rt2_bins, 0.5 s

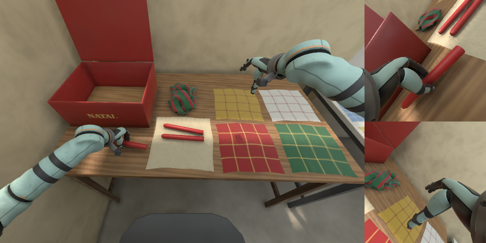R 560 -231 1084, 29 5 -96, 94 19 29, 81, tips 13 -10 103, 18 89 104, 3 90 105. L 453 247 836, 0 0 -100, -98 22 0, 16, tips 12 -22 105, 17 -50 105, 3 -51 105. Base. Head 0 46. Camera 122 0 1395, 63 0 -78, 0 -100 0

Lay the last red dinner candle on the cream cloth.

0 128 128 128 128 128 128 0 128 128 128 128 128 128 128 128 128 129 86 133 128 128 138 249 128 128 128 128 128 128 128 128 128 128 128 128 128 128
